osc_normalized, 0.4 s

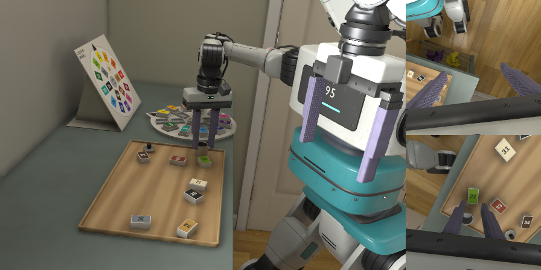R 317 -266 67, 0 -1 -100, 100 -9 0, 37. L 320 222 285, 0 0 -100, 0 100 0, 128. Base. Camera 760 633 551, -40 -82 -41, -91 40 8

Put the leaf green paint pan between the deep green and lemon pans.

[-0.002, 0.086, -0.031, 0.002, -0.008, 0.075, 0.42, 0.000, 0.000, 0.000, 0.000, 0.000, 0.000, -1.00, 0.000, 0.000, 0.000]
